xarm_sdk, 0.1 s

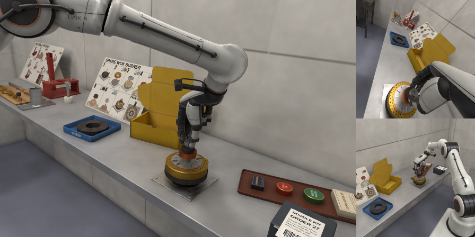R 621 -381 945, -1 0 -100, 63 78 -1, 19, tips 22 46 176, 34 86 178, 9 86 178, -14 57 86, -30 57 77. Camera -5 -717 1285, 80 49 -36, 54 -84 7
arm.set_servo_cartesian([621.4, -381.1, 944.9, -179.5, -0.2, 141.3])
arm.set_gripper_position(118)
arm.move_thumb(21.6, 46.0, 175.8)
arm.move_index(34.3, 85.9, 177.8)
arm.move_middle(8.9, 86.3, 177.5)
arm.move_ring(-13.9, 57.2, 85.9)
arm.move_little(-29.9, 57.2, 77.4)

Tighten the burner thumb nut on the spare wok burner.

arm.set_servo_cartesian([620.5, -382.1, 945.7, -179.8, 0.6, 121.8])
arm.set_gripper_position(25)
arm.move_thumb(23.6, 66.2, 169.2)
arm.move_index(32.0, 74.1, 174.0)
arm.move_middle(7.9, 74.6, 172.6)
arm.move_ring(-13.9, 58.0, 83.0)
arm.move_little(-29.7, 57.9, 75.2)
